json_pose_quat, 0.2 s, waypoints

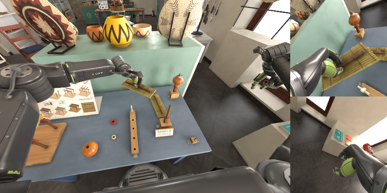R 416 -713 1045, 0 1 -100, -20 -98 -2, 19, tips 15 23 124, 15 71 125, 6 43 74, -10 40 66, -22 39 60. L 590 -37 993, 0 1 -100, -77 64 0, 7, tips 15 -36 124, 24 -58 125, 7 -58 125, -10 -42 56, -22 -42 51. Base. Head -8 48. Camera 102 -21 1422, 66 -9 -74, -14 -99 -1
{"right": {"position": [0.416, -0.713, 1.045], "rotation": [0.007, -0.995, 0.098, -0.001], "gripper": 0.019, "thumb": [0.015, 0.023, 0.124], "index": [0.015, 0.071, 0.125], "middle": [0.006, 0.043, 0.074], "ring": [-0.010, 0.040, 0.066], "little": [-0.022, 0.039, 0.060]}, "left": {"position": [0.590, -0.037, 0.993], "rotation": [0.003, -0.426, 0.905, 0.003], "gripper": 0.007, "thumb": [0.015, -0.036, 0.124], "index": [0.024, -0.058, 0.125], "middle": [0.007, -0.058, 0.125], "ring": [-0.010, -0.042, 0.056], "little": [-0.022, -0.042, 0.051]}, "base": [0.000, 0.000, 0.000], "head": [-0.141, 0.833]}

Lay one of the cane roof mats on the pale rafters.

{"right": {"position": [0.417, -0.711, 1.046], "rotation": [0.006, -0.995, 0.098, -0.001], "thumb": [0.015, 0.024, 0.124], "ring": [-0.010, 0.041, 0.066], "little": [-0.021, 0.039, 0.059]}, "left": {"position": [0.591, -0.034, 0.993], "rotation": [0.002, -0.426, 0.905, 0.002], "gripper": 0.000, "thumb": [0.016, -0.052, 0.119], "index": [0.022, -0.052, 0.123], "middle": [0.006, -0.050, 0.121], "ring": [-0.010, -0.042, 0.057], "little": [-0.021, -0.042, 0.050]}, "base": [-0.002, 0.024, 0.052]}
